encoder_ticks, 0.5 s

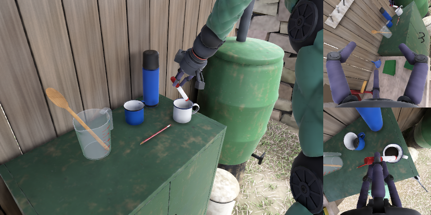R joints 86 16 9 93 50 23 -90, 150 -807 201, 34 -40 -85, -66 -74 8, 23. L joints 8 22 22 92 60 78 23, 500 22 377, -10 -98 -16, -91 15 -37, 102. Torso joints 378. Camera 257 -32 595, -5 -83 -55, -100 4 2
3027,2231,2153,3110,2622,2307,1021,23,2137,2303,2303,3090,2728,2939,2309,102,378

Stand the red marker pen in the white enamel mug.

3037,2229,2174,3092,2715,2313,946,0,2137,2303,2303,3089,2728,2940,2309,102,378
